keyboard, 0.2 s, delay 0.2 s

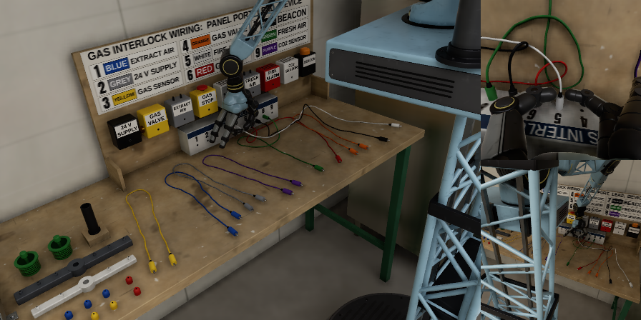R -52 720 1373, 6 100 5, -75 8 -65, 13, tips 0 -19 158, 30 125 157, 0 17 160, -30 124 157. Base. Camera 757, -5 53 85, 100 9 0

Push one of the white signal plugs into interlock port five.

> d14 r19 s11 e5 x1 ring 0 -3 2
